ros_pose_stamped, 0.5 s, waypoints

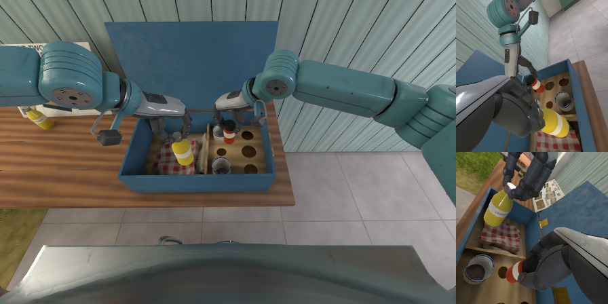R 460 -3 228, 0 0 -100, 50 87 0, 29, tips 15 24 125, 21 67 125, 4 68 125. L 385 127 280, 0 1 -100, -57 82 1, 17, tips 16 -29 124, 20 -62 125, 4 -60 125. Base. Head 0 57. Camera 113 0 628, 54 0 -84, 0 -100 0
right_pose: {position: {x: 0.4598, y: -0.0031, z: 0.2275}, orientation: {x: -0.258, y: -0.966, z: 0.002, w: 0.001}}
right_gripper: {position: 0.0286}
right_thumb: {thumb_x: 0.0153, thumb_y: 0.0238, thumb_z: 0.1246}
right_index: {index_x: 0.0210, index_y: 0.0670, index_z: 0.1251}
right_middle: {middle_x: 0.0045, middle_y: 0.0677, middle_z: 0.1253}
left_pose: {position: {x: 0.3845, y: 0.1267, z: 0.2802}, orientation: {x: 0.301, y: -0.953, z: -0.003, w: 0.000}}
left_gripper: {position: 0.0166}
left_thumb: {thumb_x: 0.0164, thumb_y: -0.0292, thumb_z: 0.1241}
left_index: {index_x: 0.0204, index_y: -0.0618, index_z: 0.1254}
left_middle: {middle_x: 0.0044, middle_y: -0.0597, middle_z: 0.1251}
base: {forward: 0.0000, left: 0.0000, turn_left: 0.000}
head: {pan: -0.001, tilt: 1.001}

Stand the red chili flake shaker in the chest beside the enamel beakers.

right_pose: {position: {x: 0.4770, y: 0.0248, z: 0.1664}, orientation: {x: -0.252, y: -0.968, z: 0.001, w: -0.001}}
right_gripper: {position: 0.0141}
right_thumb: {thumb_x: 0.0162, thumb_y: 0.0354, thumb_z: 0.1221}
right_index: {index_x: 0.0205, index_y: 0.0604, index_z: 0.1233}
right_middle: {middle_x: 0.0040, middle_y: 0.0634, middle_z: 0.1242}
left_pose: {position: {x: 0.3843, y: 0.1265, z: 0.2808}, orientation: {x: 0.302, y: -0.953, z: -0.002, w: 0.000}}
left_gripper: {position: 0.0014}
left_thumb: {thumb_x: 0.0164, thumb_y: -0.0402, thumb_z: 0.1211}
left_index: {index_x: 0.0198, index_y: -0.0526, index_z: 0.1225}
left_middle: {middle_x: 0.0040, middle_y: -0.0560, middle_z: 0.1232}
head: {pan: -0.003, tilt: 0.998}
